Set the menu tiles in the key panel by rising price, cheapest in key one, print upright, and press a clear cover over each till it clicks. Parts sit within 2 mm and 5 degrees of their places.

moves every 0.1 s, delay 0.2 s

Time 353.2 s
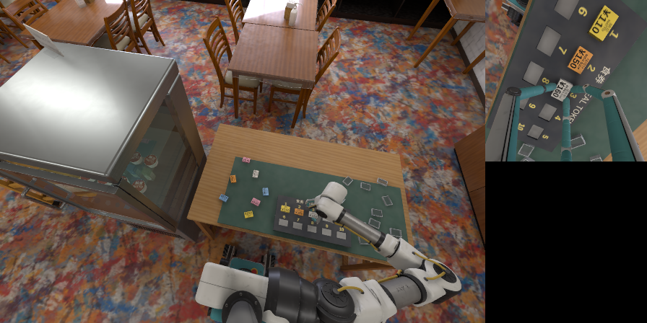C561 R595771320502600501521498598029t500470700i514509700m486509700e645684245

Rt500494500i504502500m496502500
Ri503502499m497502499
Rt500494500
Rt500493500i504502500m496503500
Rt500492501m496502501
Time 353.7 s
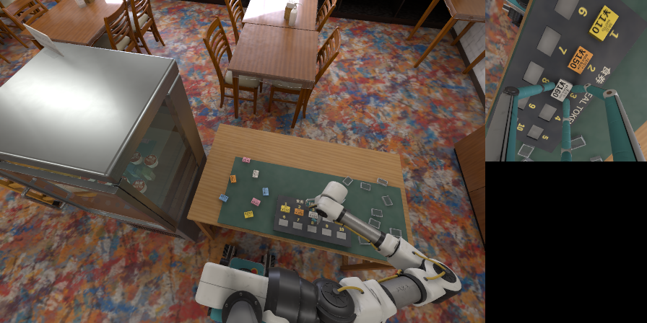C561 R595771320501600501521499598037t500465700i517510699m483510699e645684245

Rt500492501m498501501
hold
Rt500497500
Rt500501500
Rt500505499
Rt500508499
Rt500508499
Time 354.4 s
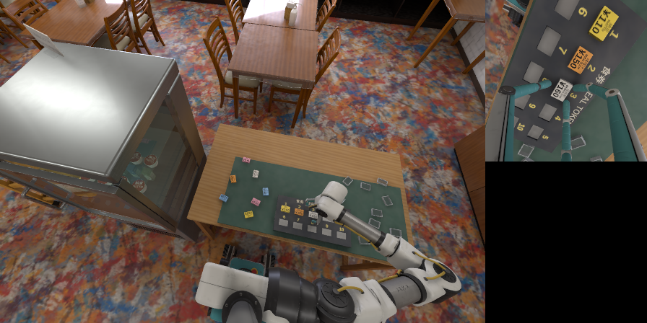C561 R595771320501600501521499598046t500458700i520512699m480512700e645684245

hold
Rt500498500
R499494500t500496501m499501500
R499487500t500496501
R490479502e502492504
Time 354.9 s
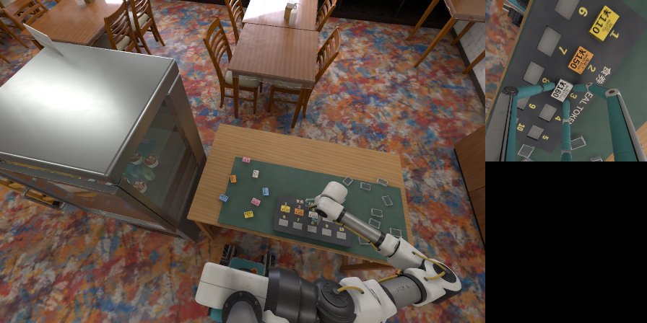C561 R595771320501600501521499598041t500465699i520512699m480512700e645684245

R476476504500501500500
R456477508t500500499i501500500
R438482512499503500500
R426488515499504500500i501500500
R420493517500505500500
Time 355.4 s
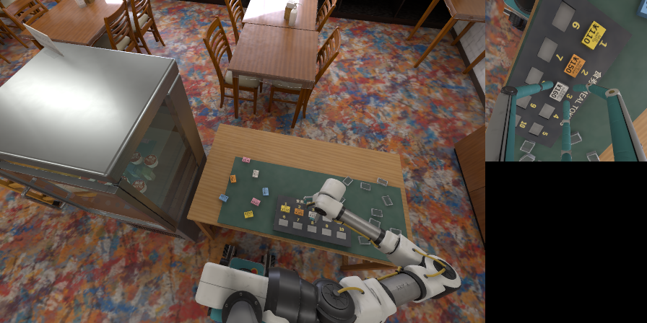C561 R587764322501600501522498597044t500462700i520512699m479513700e643685253

R418496517500505500500e462527561
R417498516500506500500e456525561
R417498517500506501500
R417498517500506501500
R417498517500505501500
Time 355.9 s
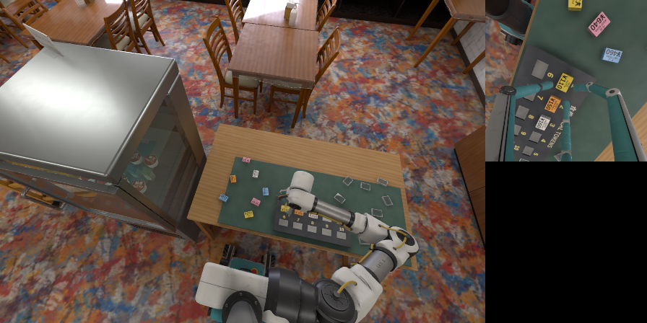C561 R559762328501600500528499596045t500462699i521512699m479513700e631694274

R417499516500505500500e439515551
R416499516500505500500e439501552
R417499516501506500500e438495549
R417498517501506501500e435496543
R417499516501506501500
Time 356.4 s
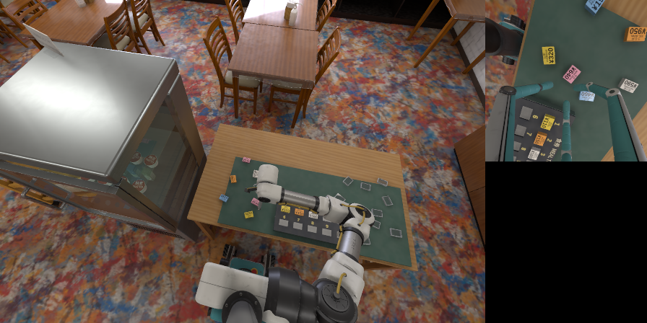C562 R523762335501600500536500593045t500462699i521512699m479513700e602701301

R421500515500505501500
R427504514500504501500
R438509512501503501500
R450515509501502501500
R464517506
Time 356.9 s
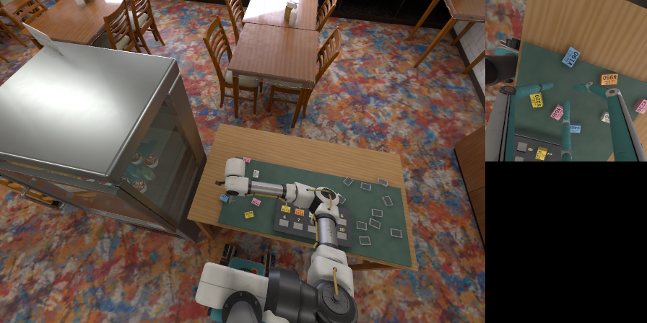C562 R492762342501600499543501590045t500462699i521512699m479513700e575702312

R477518504
R487516502
R495512500
R497507499
hold
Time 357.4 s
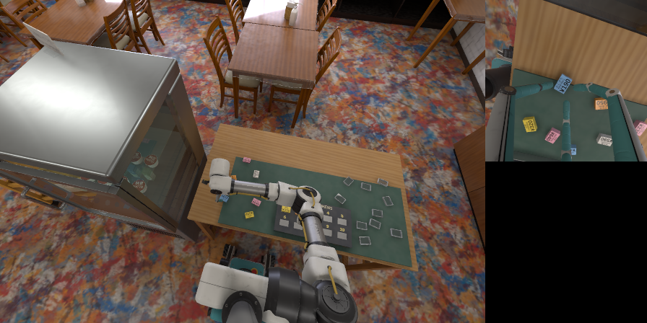C562 R481769344500600500544500590045t500462699i521512699m479513700e566704312

R499502500
hold
hold
hold
hold
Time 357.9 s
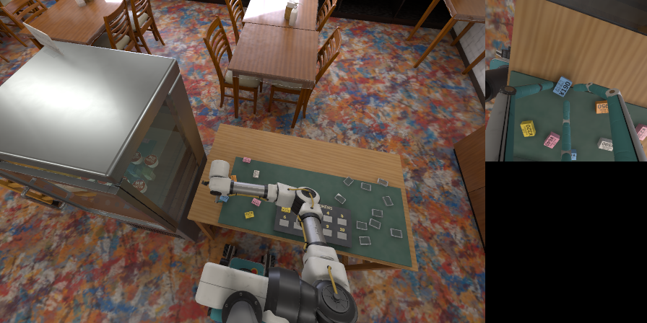C562 R480771344500600500544500590045t500462699i521512699m479513700e566705312

R499499499
R499501499
R500506500500501499500e500499500
R500511500
R499514500
R499513499
R499509499
